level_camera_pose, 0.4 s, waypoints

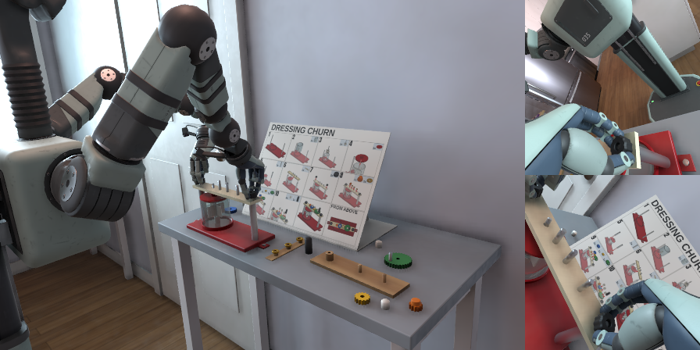R -54 329 998, 1 100 1, 52 -1 86, 18, tips 11 23 104, 21 53 105, 8 56 106, -8 37 46. L -204 329 1157, -1 100 -1, 20 1 98, 18, tips 15 -24 104, 19 -55 106, 4 -55 105, -8 -37 47. Base. Camera 469, -2 27 96, 100 7 0
R487582499501600501552499586018t500500500i500500500m500500500r500500500 L449582539499600499520501598018t500500500i500500500m500500500r500500500 B500500500

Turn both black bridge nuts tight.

R487582499501600500567499574020t500499500i500501499m499500499 L449582539498600501538500592021t500502500i500499500m499499500
